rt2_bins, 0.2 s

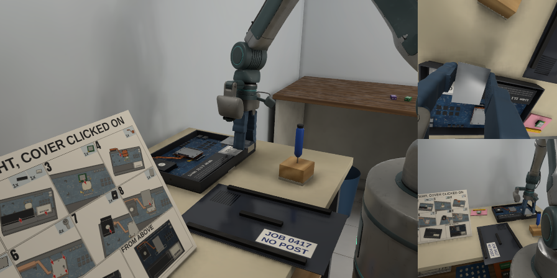R 534 -90 69, 0 16 -99, -2 99 16, 58. Base. Camera 54 812 471, 51 -79 -35, -84 -54 -1

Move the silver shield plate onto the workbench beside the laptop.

0 99 114 128 128 128 128 102 128 128 128
